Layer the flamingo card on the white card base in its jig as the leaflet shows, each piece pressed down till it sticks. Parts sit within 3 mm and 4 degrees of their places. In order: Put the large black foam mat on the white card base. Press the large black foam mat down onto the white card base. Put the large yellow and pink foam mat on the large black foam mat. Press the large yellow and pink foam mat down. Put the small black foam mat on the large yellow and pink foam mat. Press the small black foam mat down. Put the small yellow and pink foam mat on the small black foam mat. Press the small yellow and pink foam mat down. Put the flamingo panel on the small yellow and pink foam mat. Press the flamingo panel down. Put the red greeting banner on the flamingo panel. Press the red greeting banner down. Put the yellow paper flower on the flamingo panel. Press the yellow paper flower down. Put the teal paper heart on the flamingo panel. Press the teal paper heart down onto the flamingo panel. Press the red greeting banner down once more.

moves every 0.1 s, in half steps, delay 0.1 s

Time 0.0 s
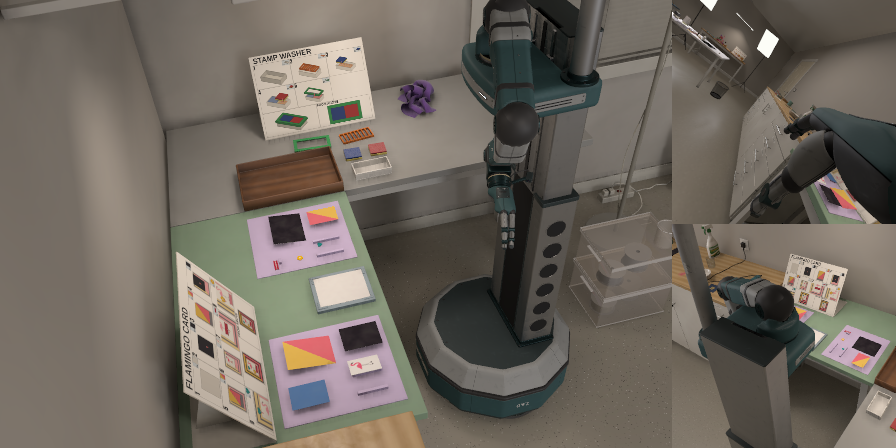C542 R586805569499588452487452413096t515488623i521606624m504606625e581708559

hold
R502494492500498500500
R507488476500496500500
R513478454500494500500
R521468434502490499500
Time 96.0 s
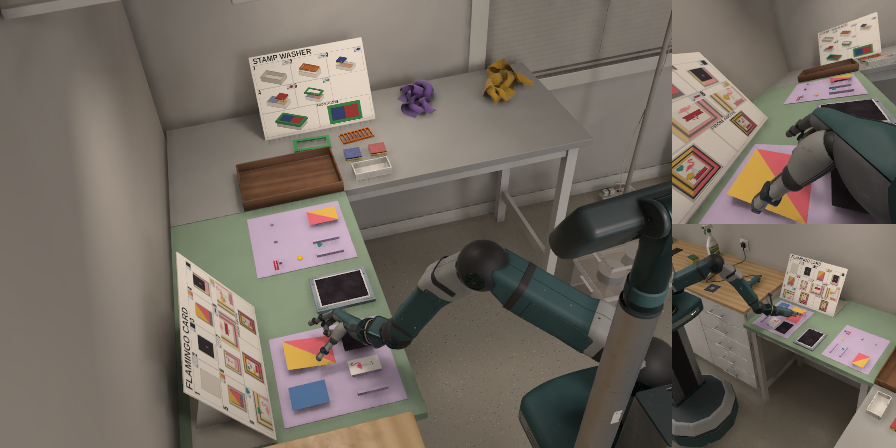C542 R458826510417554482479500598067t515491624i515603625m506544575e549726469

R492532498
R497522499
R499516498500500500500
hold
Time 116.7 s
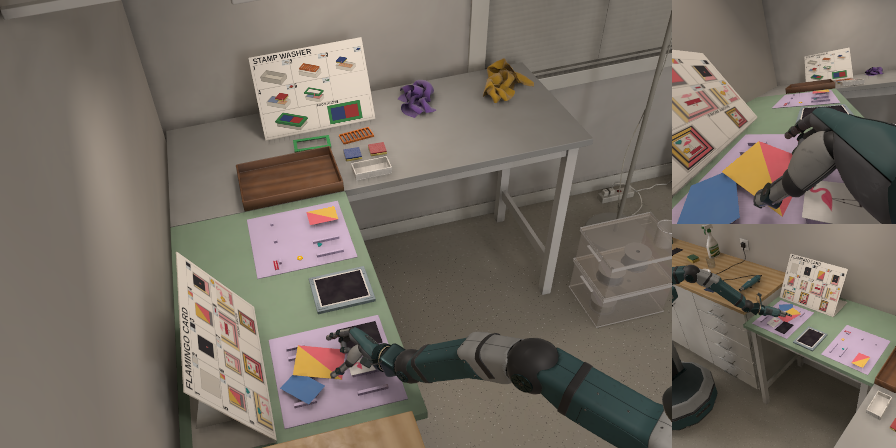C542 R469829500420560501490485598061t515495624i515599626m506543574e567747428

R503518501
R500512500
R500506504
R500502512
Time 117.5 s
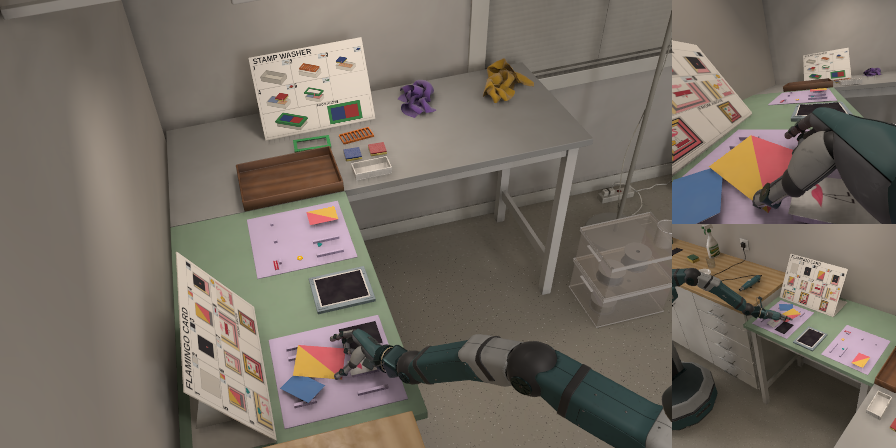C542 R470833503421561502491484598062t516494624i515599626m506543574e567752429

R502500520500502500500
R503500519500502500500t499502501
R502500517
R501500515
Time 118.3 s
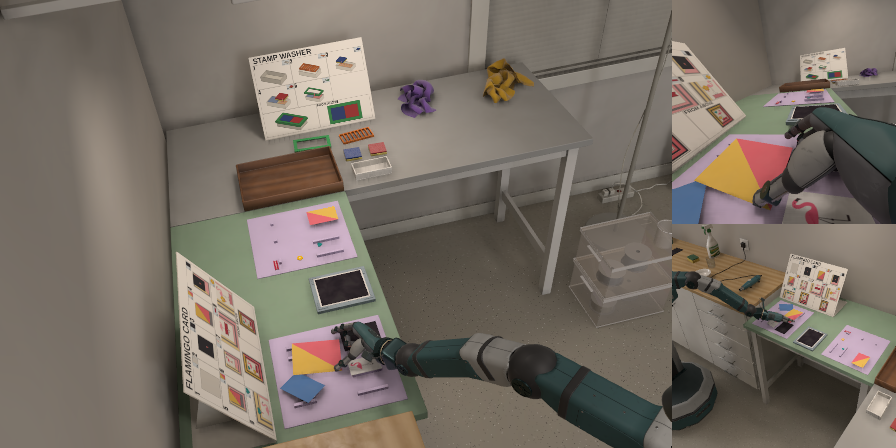C542 R471833508421561504493484598061t516495625i515599626m506543574e568756430

R503476496t499500500
R501466497
R499476498500500500500t501499500
R499490498
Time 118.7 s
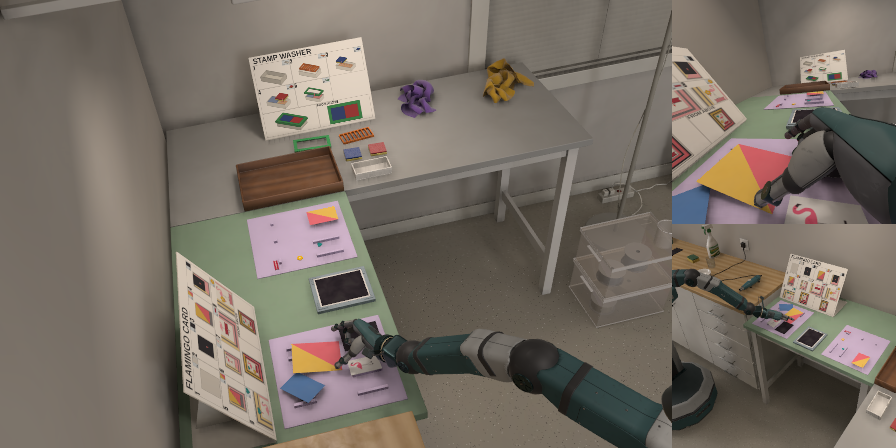C542 R471829508421561504493484598060t514496625i515599626m506543574e568751430

hold
hold
R500488491498500501500t500496499i500504499
R498480480496500502500
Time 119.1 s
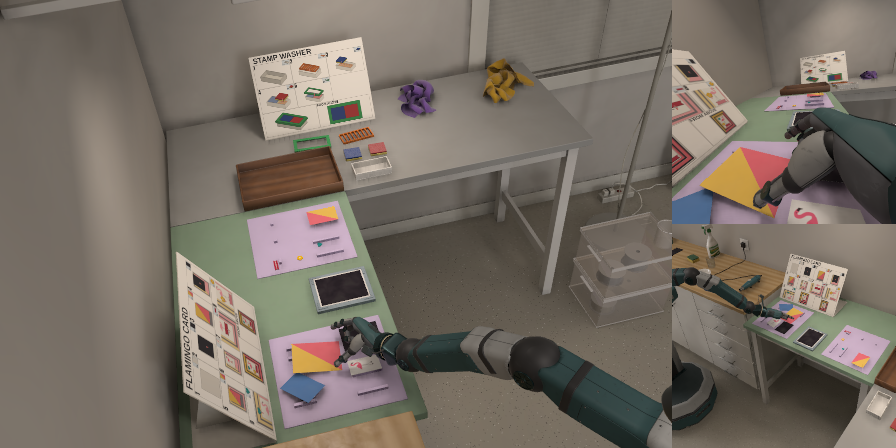C542 R471828507421561504493484598061t515495625i515599626m506543574e568750430

R495484453491498505500
R491496430485498506500
R491502421483498507500
R490504428485498506500
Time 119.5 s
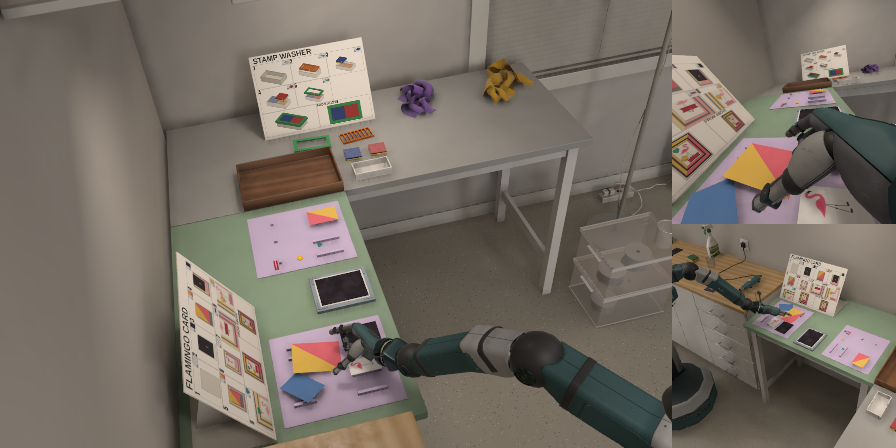C542 R470825498419559500492490599066t515492624i515602625m506544574e567742427

R492504443489498504500
R492502461492498502500
R496502477
hold
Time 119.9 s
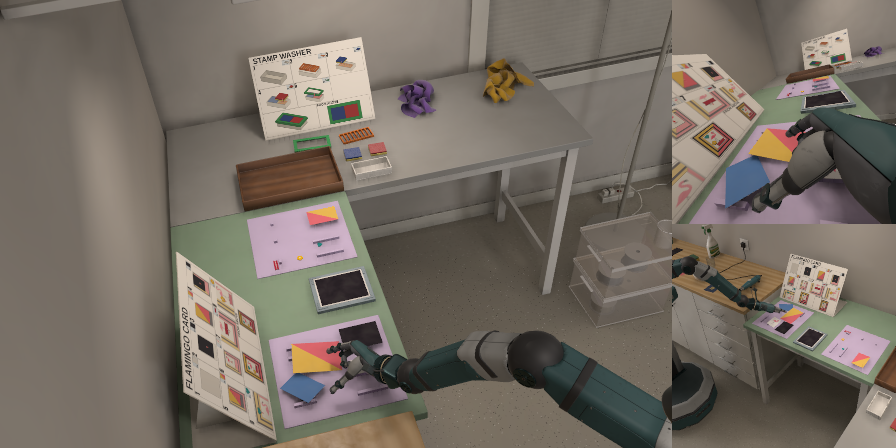C542 R468826486417555494492498600066t515492624i515602625m506544574e565737423

hold
hold
B504500500
B517500500
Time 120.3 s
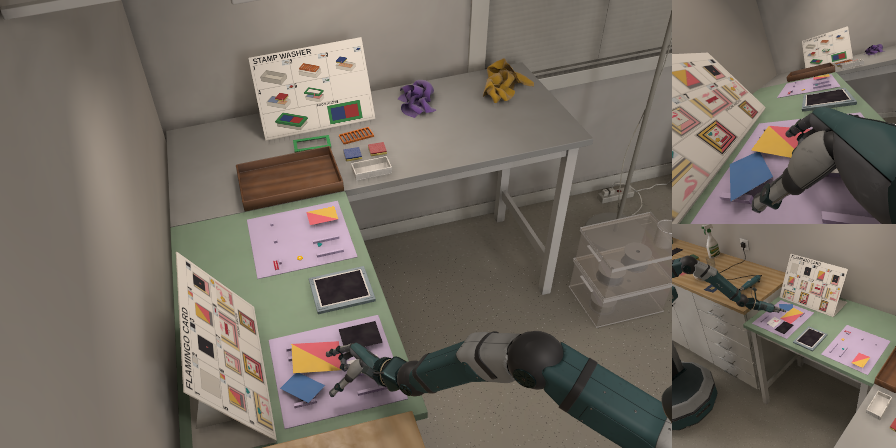C542 R468826485417555493491499600066t515492624i515602625m506544574e565737423

B532500500
B543500501
B544500501
B537500501
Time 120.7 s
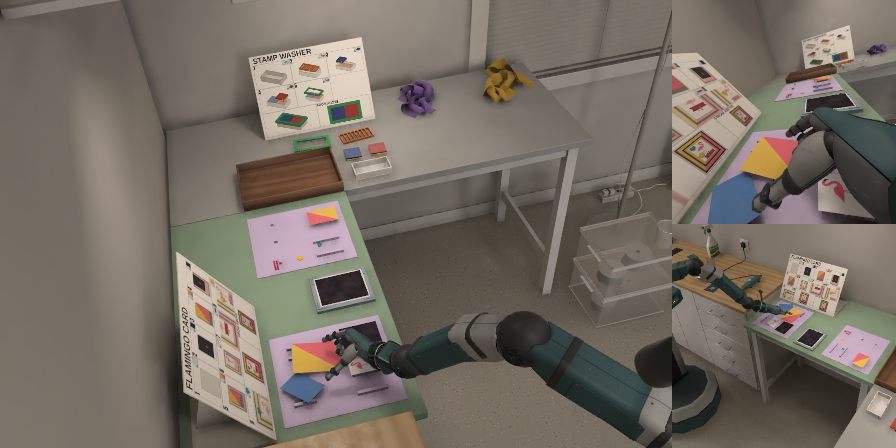C542 R465826499417555493491499600066t515492624i515602625m506544574e562737434

B521500500
hold
hold
hold
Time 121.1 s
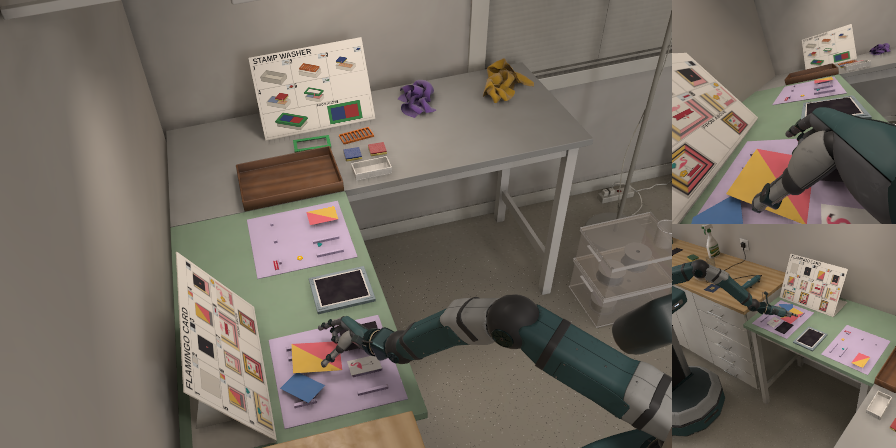C542 R463826506417555493491499600066t515492624i515602625m506544574e560737444

hold
hold
hold
hold
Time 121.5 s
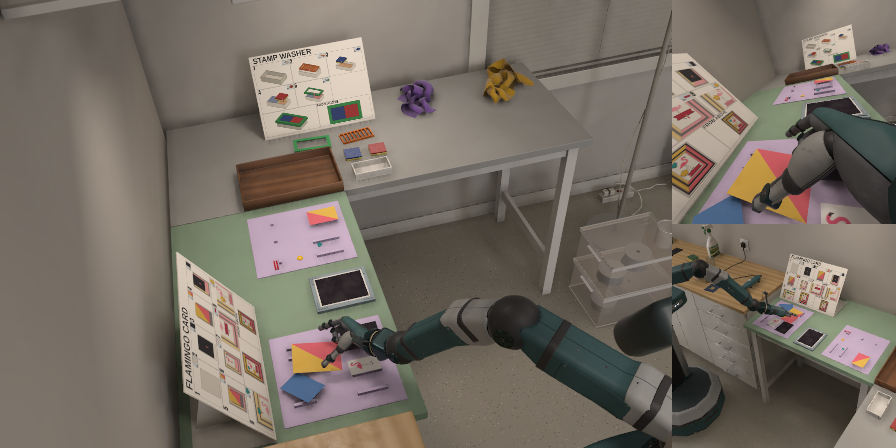C542 R463826506417555493491499600066t515492624i515602625m506544574e560737444

hold
R492516498
R485532497500498500500
R487538498
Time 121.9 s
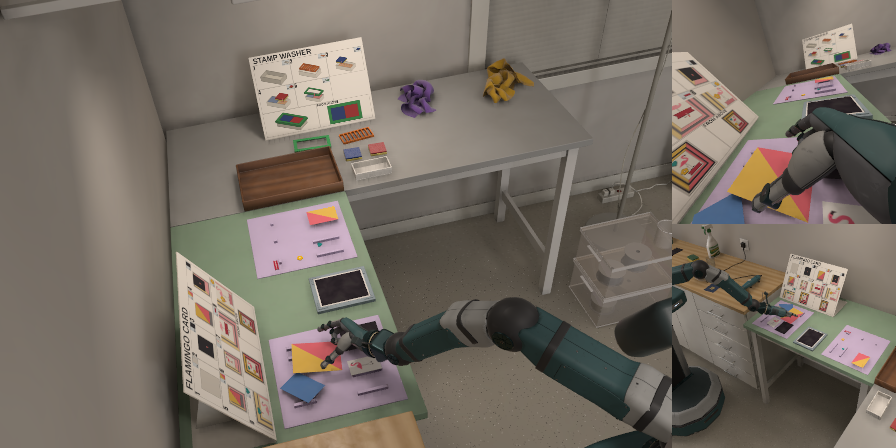C542 R462828505417555493491499600066t515492624i515602625m506544574e560738444

R493532499
R497522499
R500516500
R500508500
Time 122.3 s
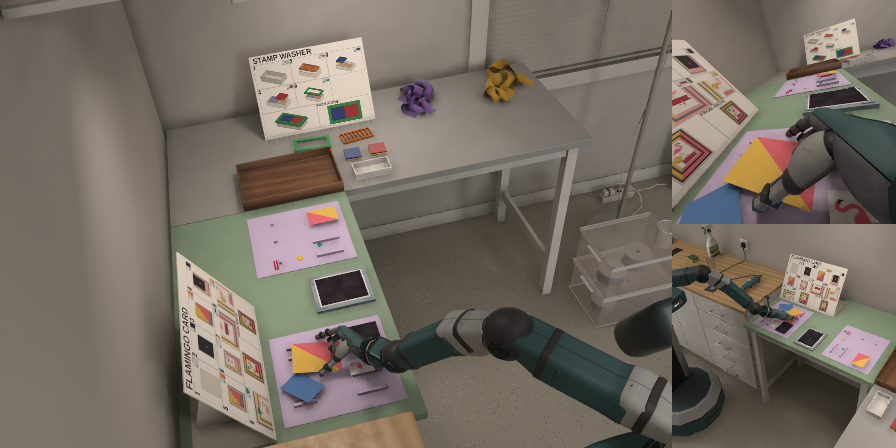C542 R460834505417555492490499599066t515492624i515602625m506544574e558745444

hold
hold
R501500502499500498500
hold
R502498499
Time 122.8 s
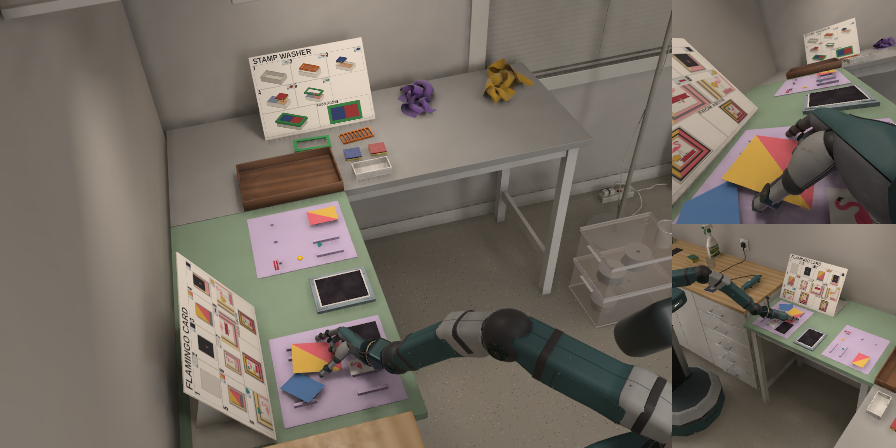C542 R460835505417556492490499599066t515492624i515602625m506544574e558746444

hold
hold
Rt500507501i500493501
Rt500514501i500485501
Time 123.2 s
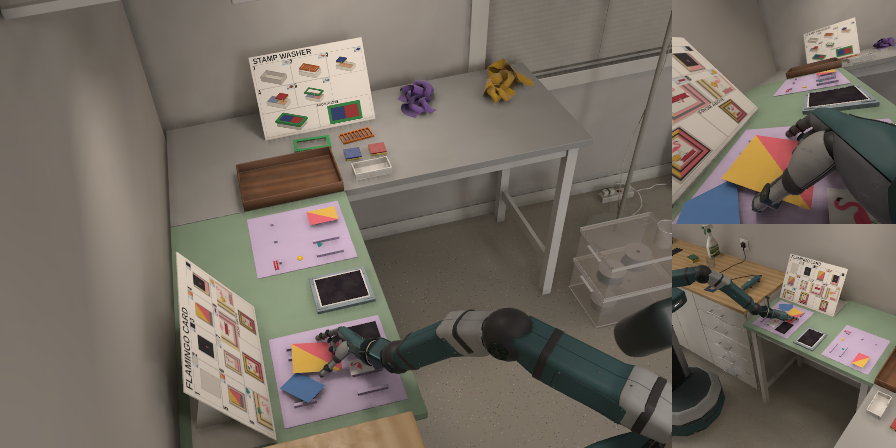C542 R460835505418556492490499599066t515492624i515602625m506544574e558746444

Rt500513500
Rt500501500i500501500
Rt500505500i500496500m500500499
Rt499509500i500491500m500500497
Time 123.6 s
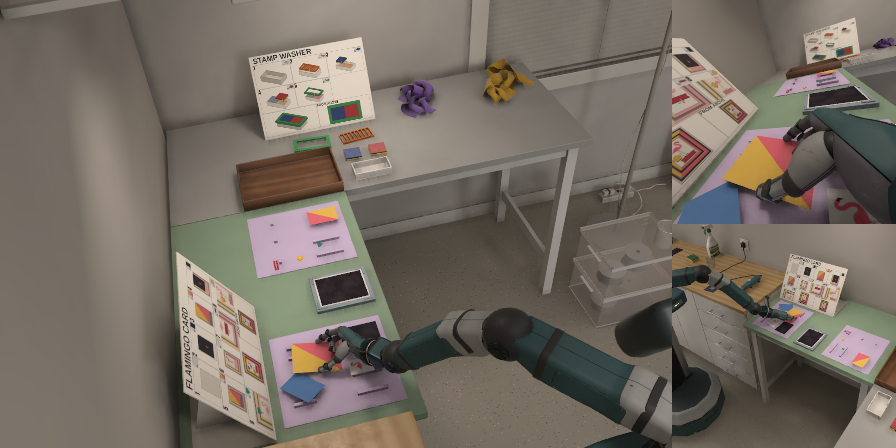C542 R460834505417556492490499599052t516501625i515592626m506544574e558745444

Rt499511500i500488500
Rt499510500i500490500m500500497
R500502500t499510500i500489500m500500497
R500498500t499511500m500500497
R500492500m500500497
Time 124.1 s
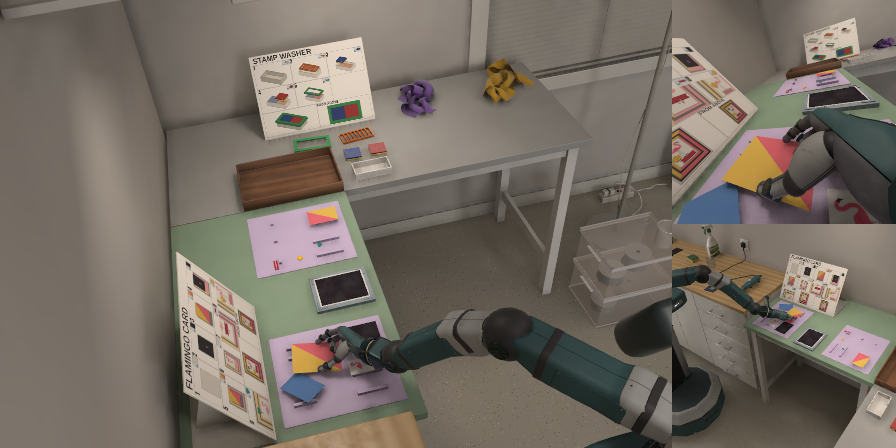C542 R460834505417556492490499599046t516505625i515588626m506544570e558745444

R500484500
R500474500m500500497
R500468500
R500468500
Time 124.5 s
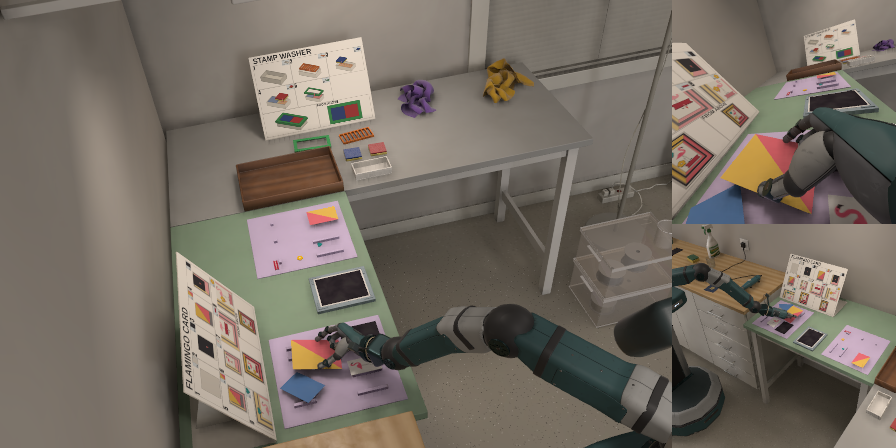C542 R460830505418556492490499599046t515505625i515588626m506544566e559743444

R500476500m500500497
hold
hold
Rm500501499
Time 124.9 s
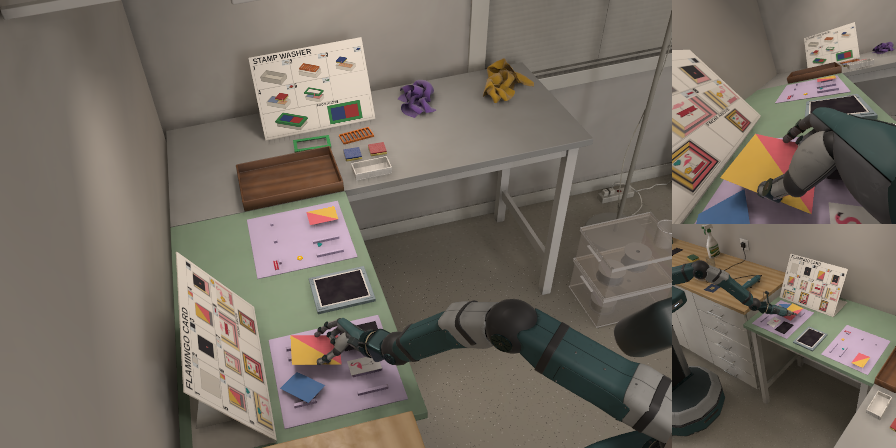C542 R460827505418556492490499599046t515505625i515588626m506544563e559739443

hold
R500500500 B505500500
B514500500
B524500500
B533500501
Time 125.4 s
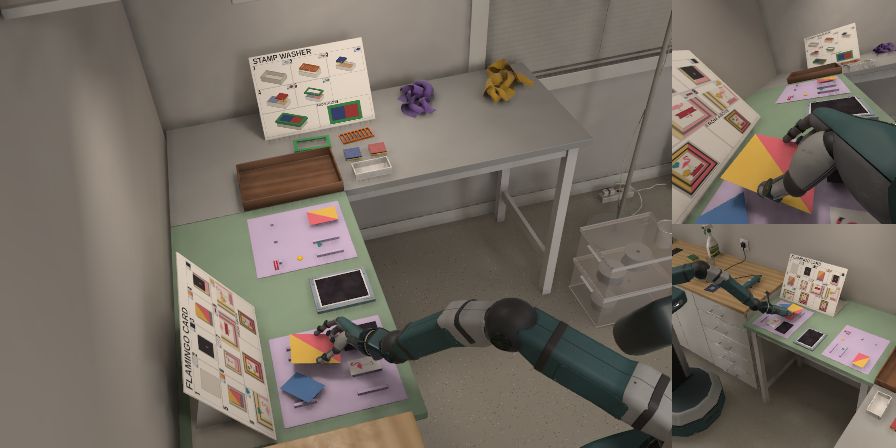C542 R460826507418556492490499599047t515505625i515588626m506545563e559739446

B541500501
B549500501
B557500501
B563500501
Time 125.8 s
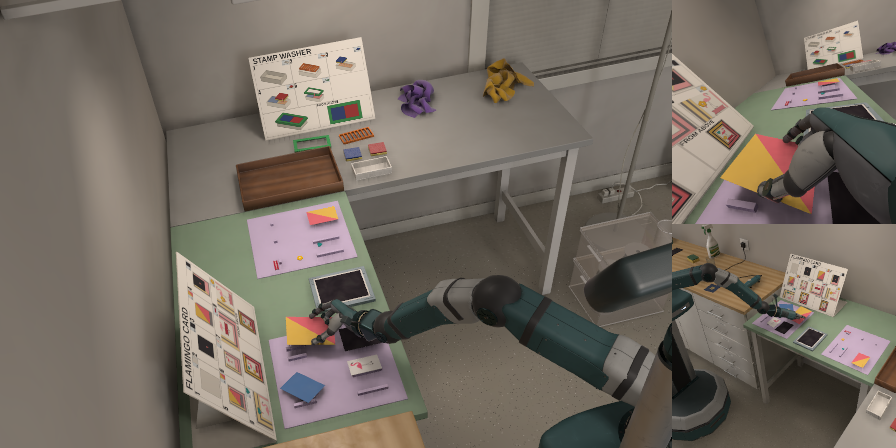C542 R456827523418556492490499599047t515505625i515588626m506545563e555739462

B566500501
B569500502
B570500502
B571500502
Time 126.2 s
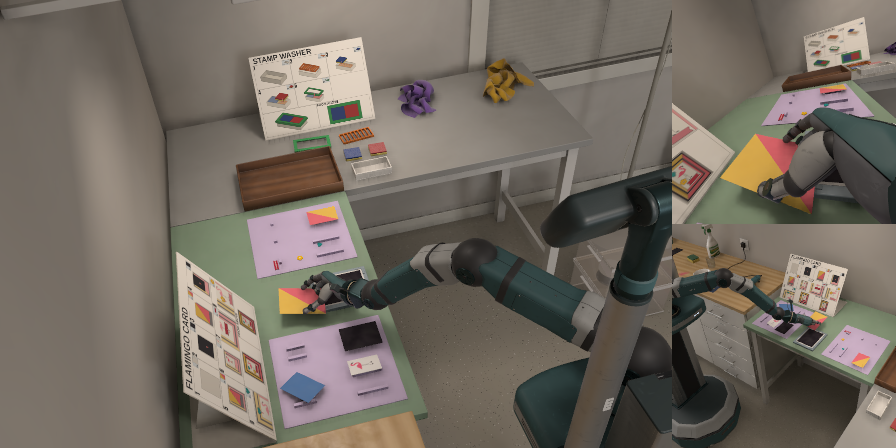C542 R449827550418556492490499599047t515505625i515588626m506545563e548739488

B569500501
B566500501
B561500501
B555500501
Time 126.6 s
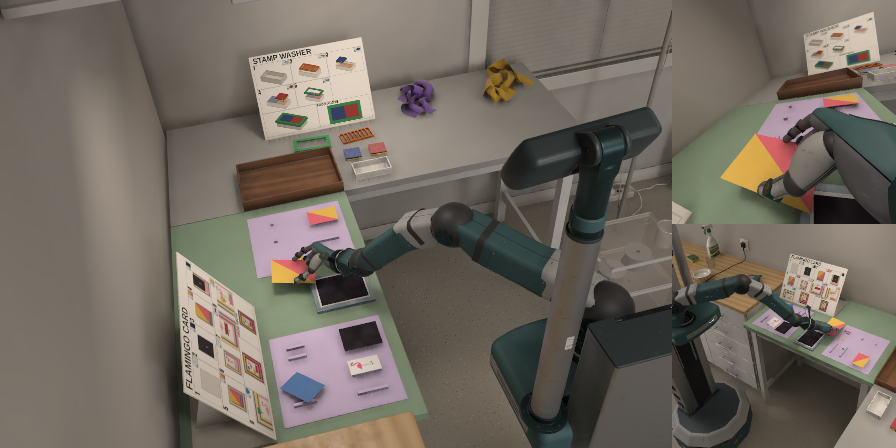C542 R442827578418556491489499599047t515505625i515588626m506545563e541739517

B548500501
B541500501
B532500501
B523500500
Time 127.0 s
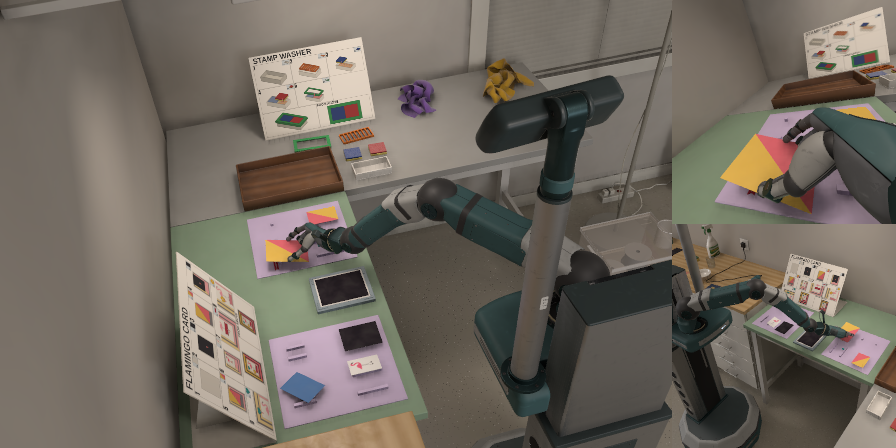C542 R437827598418556491489500599047t515505625i515588626m506545563e536739537

B512500500
hold
hold
hold
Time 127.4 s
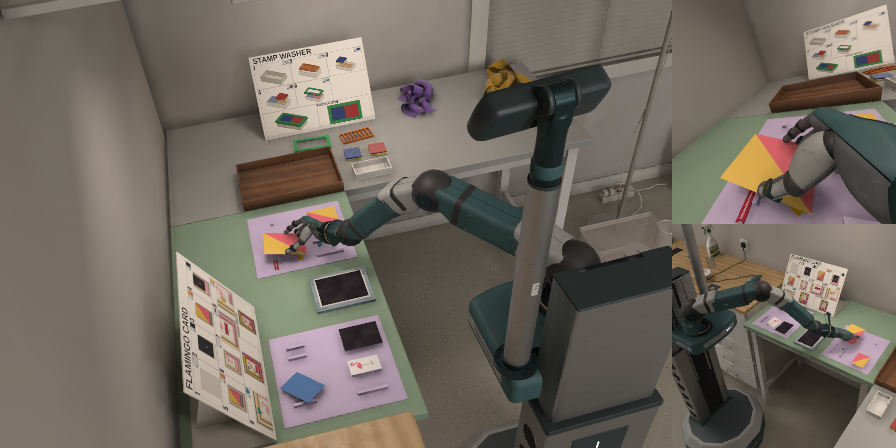C542 R435827604418556491489499599047t515505625i515588626m506545563e535739543

hold
hold
hold
R514498488
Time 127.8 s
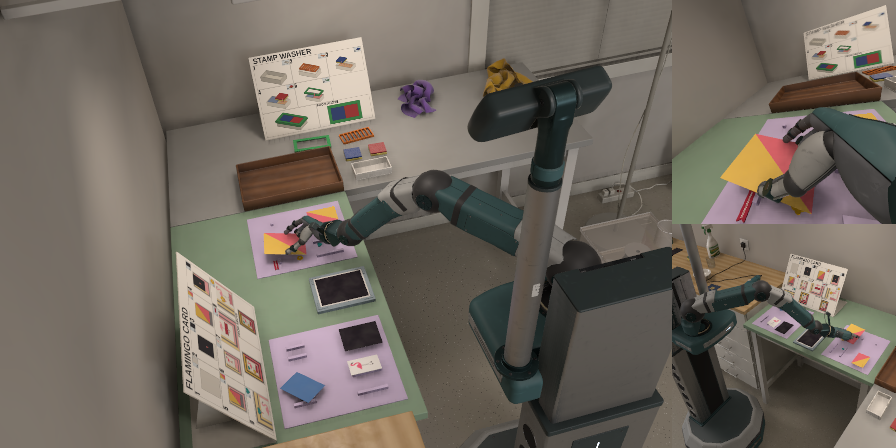C542 R435827604418556491489499599047t515505625i515588626m506545563e535739543

R527498474499498498500
R544498455501498497500
R557498441501496497500
R565498432500496496500
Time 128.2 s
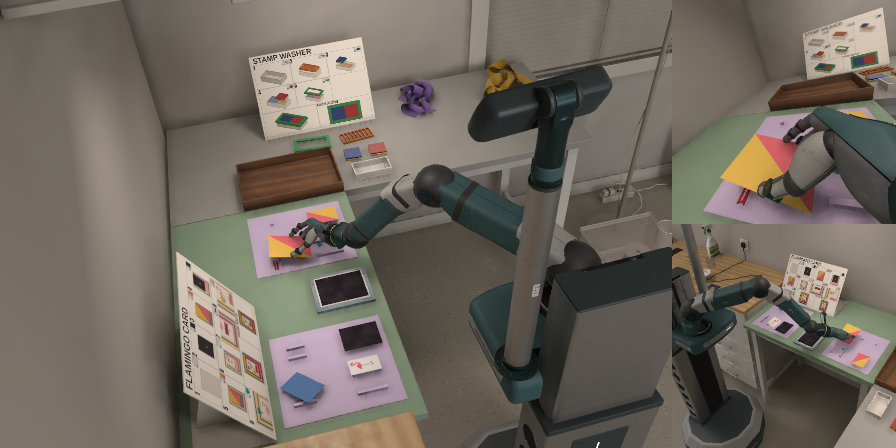C542 R441827599418557490488499599047t515505625i515588626m506545563e536733542

R568498429502496495500
R569498426502494495500
R569498426500494496500
R569498426500494496500
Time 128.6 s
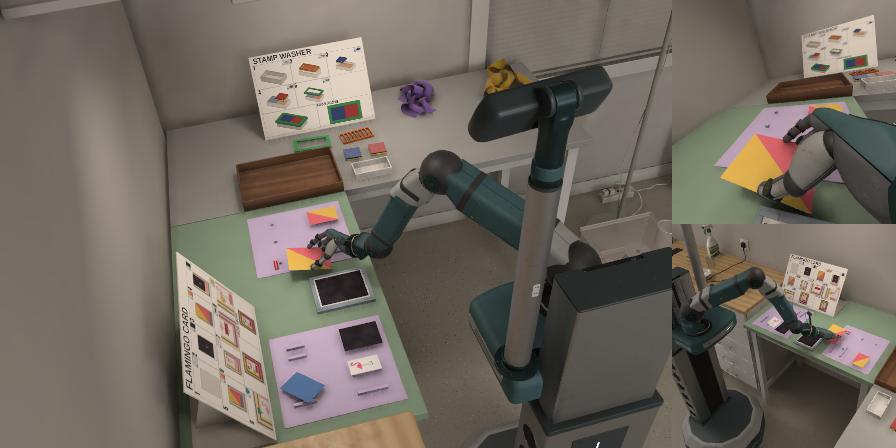C542 R456826585420559489485499599047t515505625i515588626m506545563e539721538

R567498427500494496500
R560498435500494496500
R551498443500494496500
R539500454
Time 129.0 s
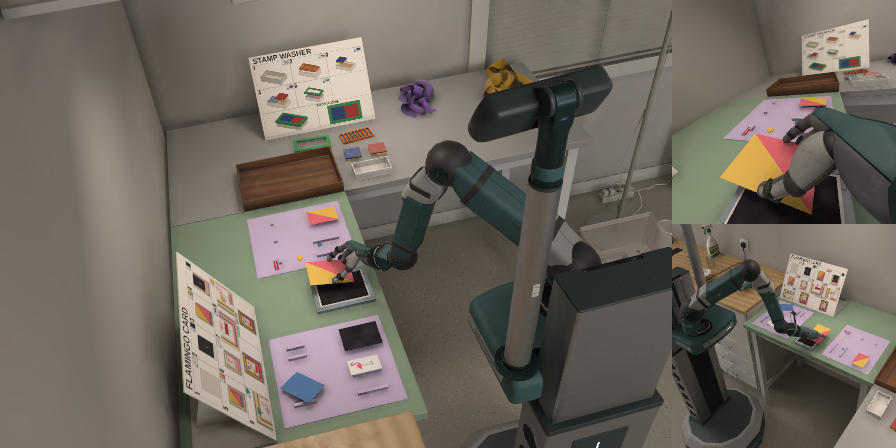C542 R470826570423562486482499598047t515505625i515588626m506545563e541713534

R526500468499498498500
R514500483499498498500
hold
hold
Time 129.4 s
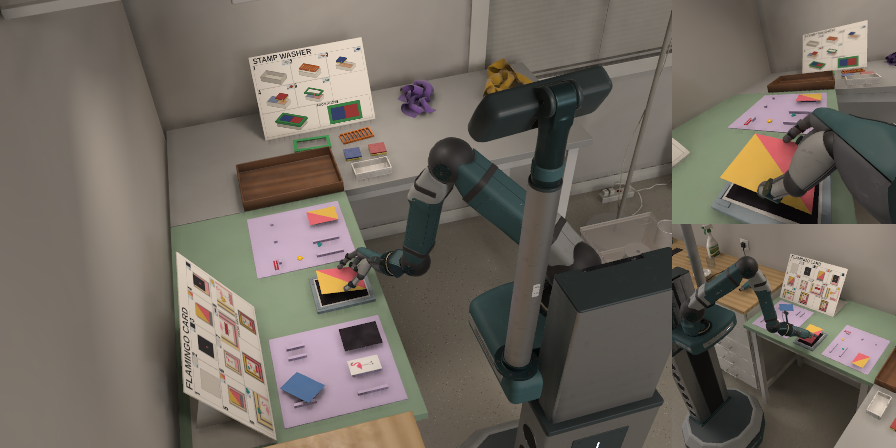C542 R477826563424563485480500598047t515505625i515588626m506545563e542710532

hold
R497508499
R497516499501498497500
R498522501
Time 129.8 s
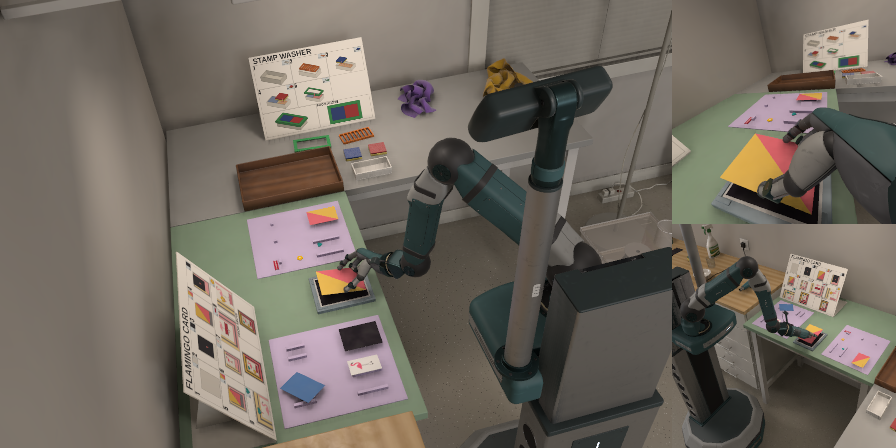C542 R476827563424563484479500598047t515505625i515588626m506545563e542710532

R498524501
R498522501499500498500
R500516500
R502510499
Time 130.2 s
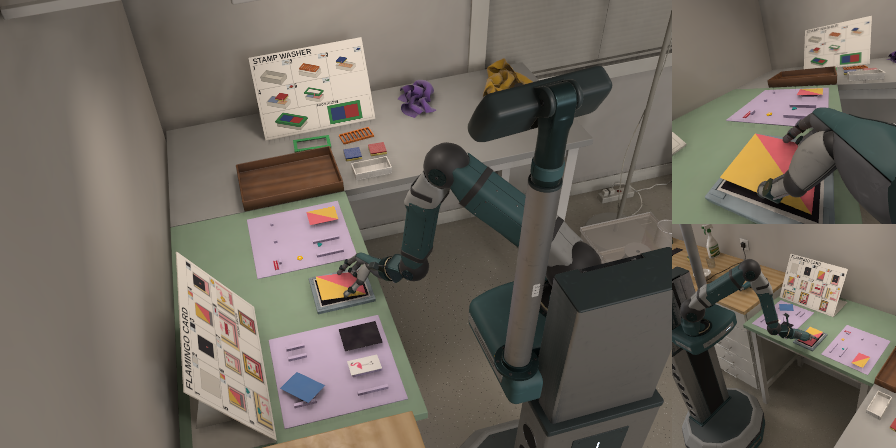C542 R476832563426565484479500598047t515505625i515588626m506545563e540714534

R501506502
hold
hold
hold
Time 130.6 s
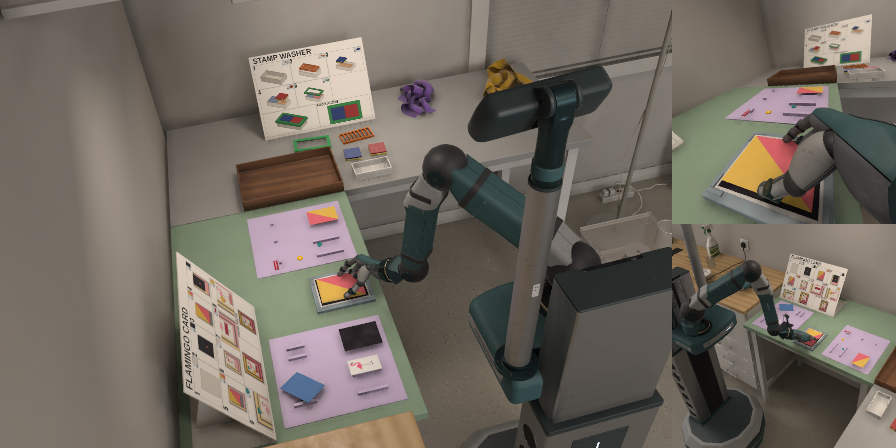C542 R476833563426565484479500598047t515505625i515588626m506545563e539715534

R502500499t500508500i501491500
Rt500506500i501493500
Rt500505500i500494500
Rt500505500i500496500m500500501
Rt500504500m500500502
Ri500497500
Rt500503500m500500502
Rt500501500i500499500m500499503
Rt500498500i500503500m500499507
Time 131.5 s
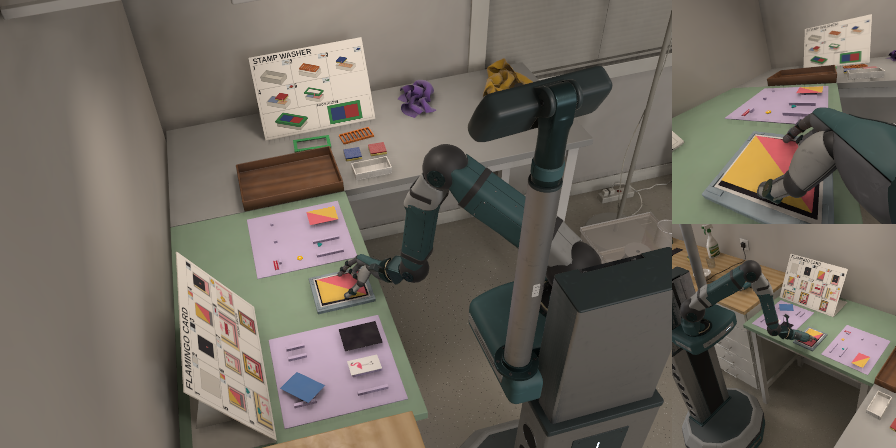C542 R476833563426565484479500598047t515504624i515588625m506545565e539715534

Rt500495500i500506500m500499508
Rm500500506
Rm500500504
hold
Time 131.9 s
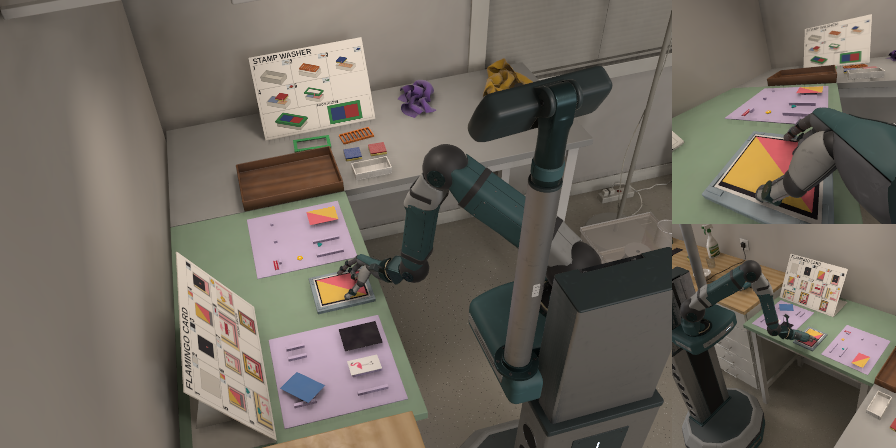C542 R476833563426565484479500598054t515500624i515594626m506543573e539715534

R500494500m500500501
R500488500
R500490500
hold
hold
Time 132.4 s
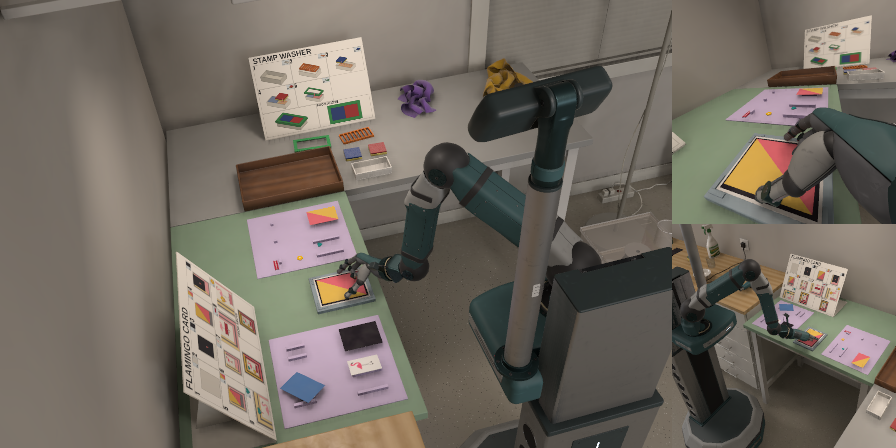C542 R476831563426565484479500598054t515499624i515594626m506543574e540714534

Rt500506500i500495500
Rt500501500i500499500
R500502500t500506501i500494501m500500499
Rt500504500i500496500m500501500
R500502500t500504500i500491500
Rt500500499i500503500m500500501
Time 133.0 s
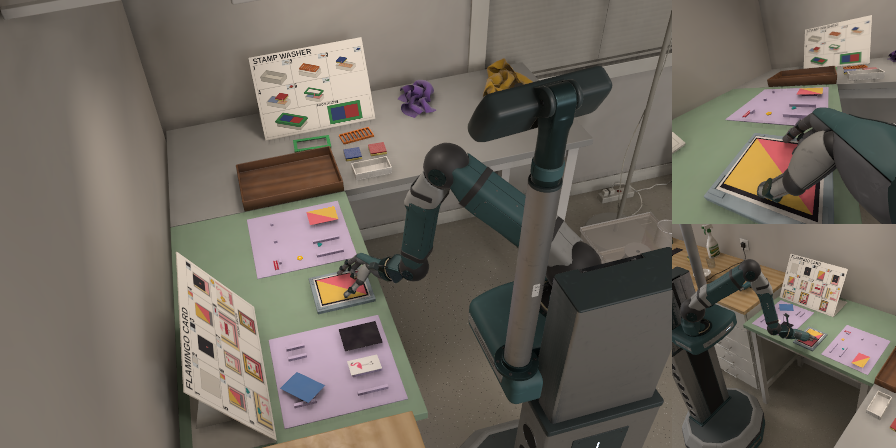C542 R476831563426565484479500598045t515505625i515588626m506544574e540714534

R502502499t500505500i500497500m500500499
R500504500t500503500m500499500
R501506502t500504500i500499499
R501508502t500502500i500498500
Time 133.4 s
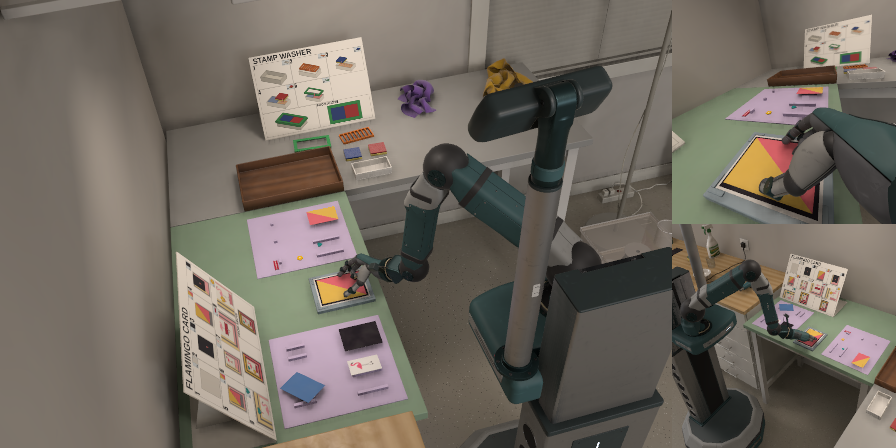C542 R476832563426565484479500598040t515509625i515584626m506544574e540714534

R502508499t500504500i500497500m500500499
R502510499t500509500i501491500m500500497
R500510500t500513499i501486499
Rt499513499m500500497
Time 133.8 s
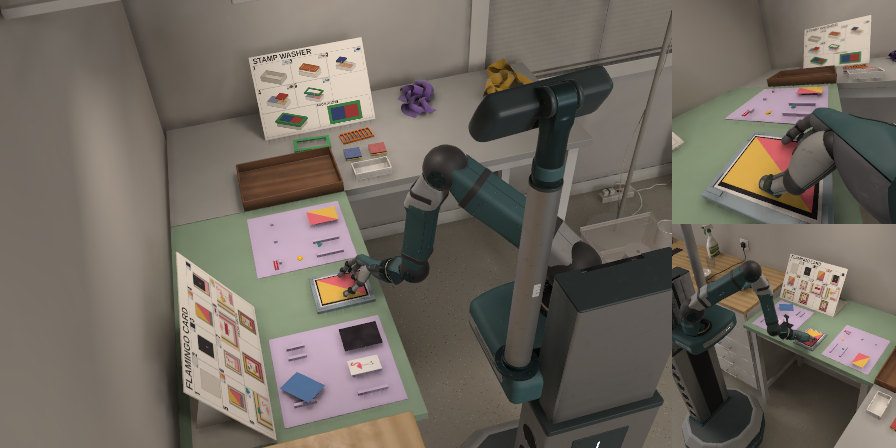C542 R476833563425565484479499598035t518513625i516583626m506543573e539715534

Rt498508499i499490499m500500497
Rt498501500i499498500m500500497
Rt497496500i498501500m500500497
Rt497494500i498503500m500500497
Rt497493500i498504500m500501498
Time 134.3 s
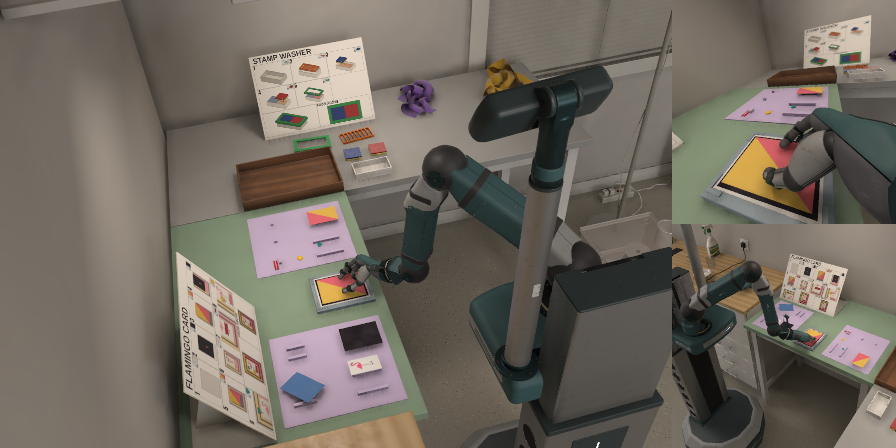C542 R476833564425564484479499598022t518522624i517575625m506543569e539716534

Ri499505500m500501500
R502506499t498495500i499505500m500500501
R502498499t498492501i499508501m500500503
R502484499t497487501i498514501m500499505
